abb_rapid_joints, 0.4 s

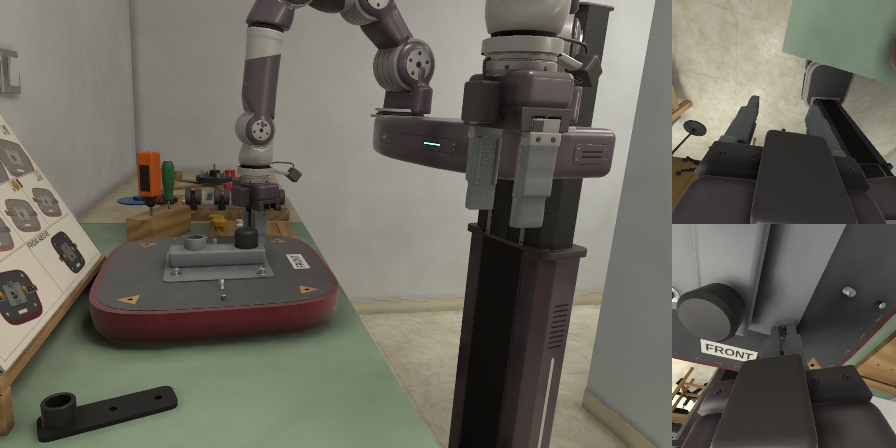R joints -3 40 36 98 -1 6 -18, 387 -174 882, -1 0 -100, 37 -93 0, 10. L joints 43 10 28 111 0 31 -51, 297 407 1069, 0 0 -100, -14 -99 0, 68. Torso joints 822. Base. Camera 641 777 1156, -40 -89 -23, -91 40 4
T_ROB_R: MoveAbsJ [-2.6,39.9,36.2,97.9,-1.4,6.3,-17.7], vmax, fine, tool0;
T_ROB_R: g_MoveTo 10.0;
T_ROB_L: MoveAbsJ [42.8,10.0,27.6,111.2,0.3,31.5,-51.2], vmax, fine, tool0;
T_ROB_L: g_MoveTo 67.8;
Set_torso [821.5];
Set_base [0.0,0.0,0.0];

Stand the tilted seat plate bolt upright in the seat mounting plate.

T_ROB_R: MoveAbsJ [-3.0,40.1,35.6,97.2,-1.3,7.1,-17.5], vmax, fine, tool0;
T_ROB_R: g_MoveTo 7.9;
